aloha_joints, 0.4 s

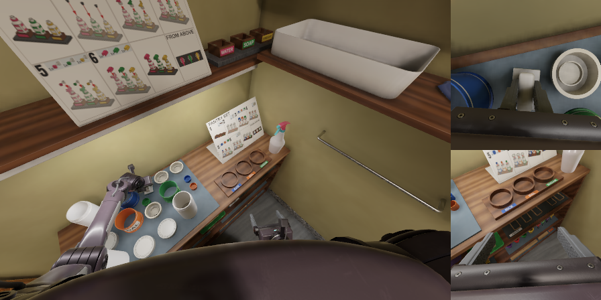R joints -23 54 -71 122 67 -24 26, 268 -195 977, 78 1 -62, 1 -100 0, 104. L joints 14 23 -5 54 -24 -44 40, 544 401 828, 33 10 -94, 28 -96 0, 23. Torso joints 946. Base. Head -7 53. Camera 128 -9 1649, 60 -7 -80, -12 -99 0
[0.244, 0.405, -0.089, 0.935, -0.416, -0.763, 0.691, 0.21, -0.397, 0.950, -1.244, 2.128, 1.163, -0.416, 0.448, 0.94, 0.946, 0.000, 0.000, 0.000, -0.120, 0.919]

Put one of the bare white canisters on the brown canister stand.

[0.259, 0.399, -0.101, 0.894, -0.399, -0.741, 0.677, 0.42, -0.397, 0.950, -1.244, 2.127, 1.162, -0.416, 0.448, 0.94, 0.946, 0.000, 0.000, 0.000, -0.119, 0.919]
